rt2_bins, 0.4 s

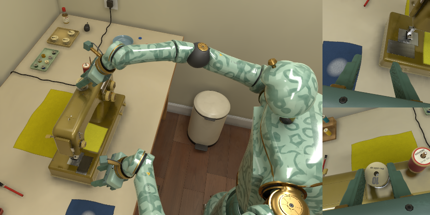R 805 -102 315, 70 2 -72, 2 -100 -1, 37. L 659 169 154, 71 1 -70, 1 -100 0, 50. Camera 409 609 1093, 9 -65 -76, -97 -21 7

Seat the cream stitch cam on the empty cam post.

0 128 128 120 127 129 128 129 128 128 128 128 128 128 140
